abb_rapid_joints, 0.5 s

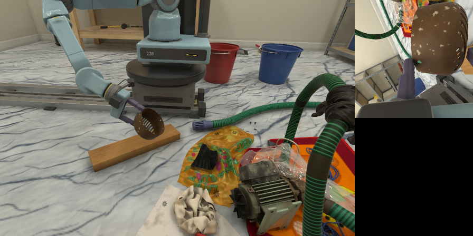R joints 62 87 42 107 3 37 -56, 467 -33 229, 12 88 -45, -6 -45 -89, 67. Torso joints 50. Camera 1016 132 547, -84 -6 -53, -8 100 2
MoveAbsJ [61.6,86.7,42.1,107.2,3.0,37.3,-55.5], vmax, fine, tool0;
g_MoveTo 67.1;
Set_torso [49.9];

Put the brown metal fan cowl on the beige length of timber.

MoveAbsJ [69.6,91.9,40.0,107.0,-3.4,40.2,-58.6], vmax, fine, tool0;
g_MoveTo 56.0;
